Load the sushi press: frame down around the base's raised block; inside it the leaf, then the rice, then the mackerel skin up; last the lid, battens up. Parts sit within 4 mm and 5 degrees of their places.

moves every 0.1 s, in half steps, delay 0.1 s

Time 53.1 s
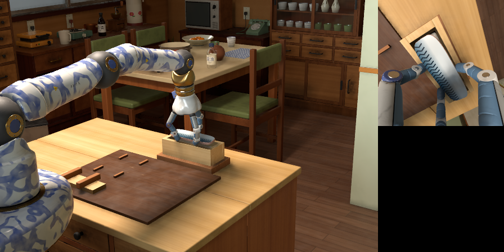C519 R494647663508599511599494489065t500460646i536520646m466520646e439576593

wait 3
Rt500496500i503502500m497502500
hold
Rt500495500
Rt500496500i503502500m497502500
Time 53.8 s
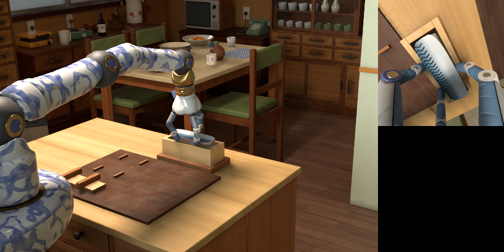C519 R494647663508599511599494489070t500457646i538521646m463521646e439576593

Ri503502500m497502500
hold
R500500500i501501500m498501500
hold
hold
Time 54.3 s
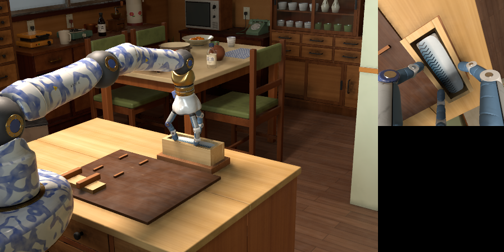C519 R494647663508599511599494489077t500453646i540523646m460523646e439576593

hold
R491490495500498500500t500494500i505503500m495503500
R480482490500496500500t500489500i510506500m490506500
R458482478499488498500t500484500i514508500m486508500
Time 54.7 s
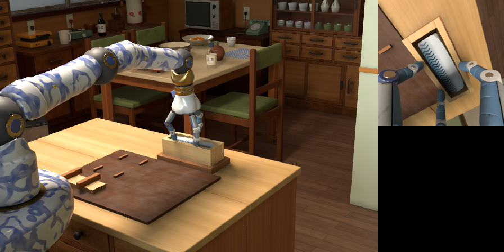C519 R492646662507599511599494490086t500448646i544526647m456525647e436570594

R440486467497478499500t500483500i516509500m484509500
R422492457496472500500t500487500i512507500m487507500e432406497
R411498452496468500500
R407502449495466498500m497502500
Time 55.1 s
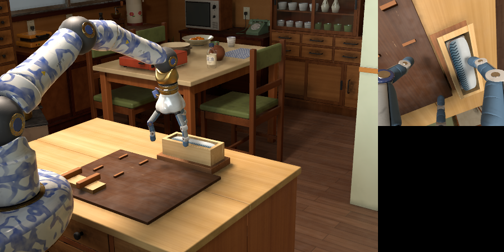C519 R477644654506599511599493510122t500431646i560534647m440534647e422549593

R407504449493464499500
R407506449494464501500
R407508449494466501500
R409506448495466498500
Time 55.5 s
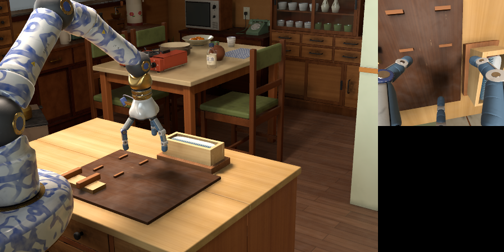C519 R457645643505599510593492536124t500430646i560535647m440535647e412535587

R408508451495466498500
R408508451495466498500
R408508451495464498500
R408506451495464498500
